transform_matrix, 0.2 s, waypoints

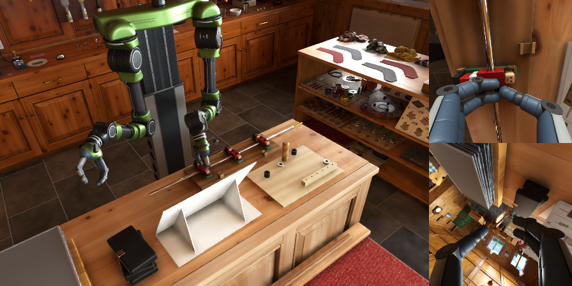R 434 -557 1146, 77 -32 -55, -9 80 -60, 41, tips 0 -30 145, 12 29 147, -12 29 147. L 410 -58 947, 0 0 -100, 99 -16 0, 0, tips 0 7 129, 12 -11 130, -12 -7 130. Base. Camera 1503 -664 1967, -69 43 -58, 56 83 -6
right matrix: -0.631 -0.090 0.770 0.434 -0.509 0.798 -0.323 -0.557 -0.586 -0.596 -0.549 1.146; gripper: 0.041; thumb: 0.000 -0.030 0.145; index: 0.012 0.029 0.147; middle: -0.012 0.029 0.147
left matrix: 0.163 0.987 -0.001 0.410 0.987 -0.163 0.000 -0.058 0.000 -0.001 -1.000 0.947; gripper: 0.000; thumb: 0.000 0.007 0.129; index: 0.012 -0.011 0.130; middle: -0.012 -0.007 0.130
base: 0.000 0.000 0.000

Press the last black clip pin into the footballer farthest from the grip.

right matrix: -0.631 -0.090 0.770 0.434 -0.509 0.797 -0.324 -0.557 -0.585 -0.597 -0.549 1.146; thumb: 0.000 -0.030 0.146; index: 0.012 0.028 0.147; middle: -0.012 0.028 0.147
left matrix: 0.163 0.987 -0.001 0.410 0.987 -0.163 0.000 -0.058 0.000 -0.001 -1.000 0.935; thumb: 0.000 0.006 0.128; index: 0.012 -0.009 0.129; middle: -0.012 -0.006 0.130
